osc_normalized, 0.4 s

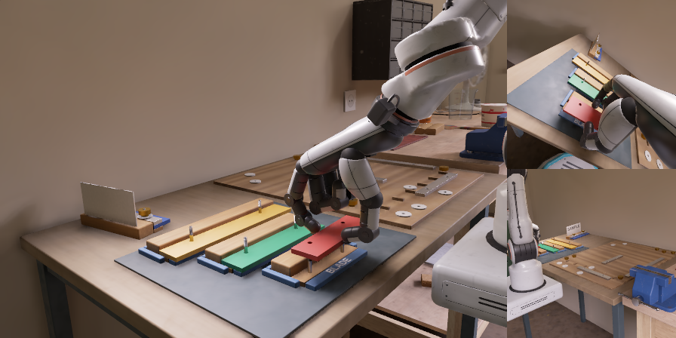R 290 344 58, 0 2 -100, 100 -1 0, 22, tips 24 37 155, 24 97 157, 9 63 89, -14 61 80, -32 60 73. Camera -38 858 317, 67 -71 -24, -73 -68 -4

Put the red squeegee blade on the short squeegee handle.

[0.001, 0.004, -0.036, 0.010, -0.008, 0.001, 0.90, 0.000, 0.000, 0.000, 0.000, 0.000, 0.000, 0.000, 0.000, 0.000, 0.000, 0.000, 0.000, 0.000, 0.000, 0.000]
